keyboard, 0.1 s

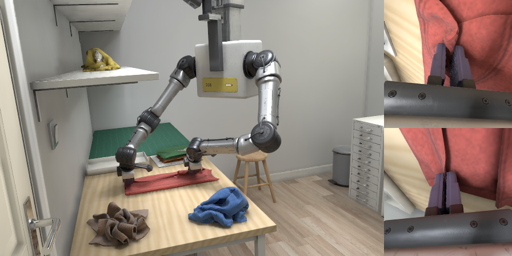R -335 551 1407, -13 87 48, 19 50 -85, 2. L -31 542 1474, -14 82 56, 17 57 -80, 11. Base. Camera 576, -1 22 98, 100 6 0

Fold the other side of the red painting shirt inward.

R> x2 L> r1 z17
